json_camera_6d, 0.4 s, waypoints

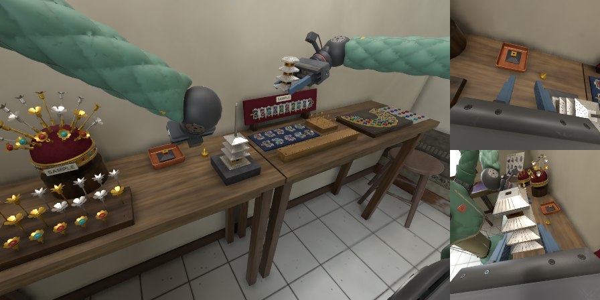R 185 -195 603, -82 57 -9, -43 -50 75, 53. L -115 -32 578, -31 23 92, 90 -25 37, 40. Camera 1238, 0 -83 -55
{"right": {"position": [0.185, -0.195, 0.603], "rotation": [-0.379, -0.654, -0.655, -0.430, -0.502, 0.750], "gripper": 0.053}, "left": {"position": [-0.115, -0.032, 0.578], "rotation": [-0.313, -0.941, 0.128, 0.896, -0.249, 0.368], "gripper": 0.040}}

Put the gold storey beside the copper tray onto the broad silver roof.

{"right": {"position": [0.185, -0.195, 0.603], "rotation": [-0.379, -0.654, -0.655, -0.431, -0.502, 0.750], "gripper": 0.043}, "left": {"position": [-0.220, -0.039, 0.699], "rotation": [-0.324, -0.939, 0.119, 0.886, -0.257, 0.386], "gripper": 0.040}}
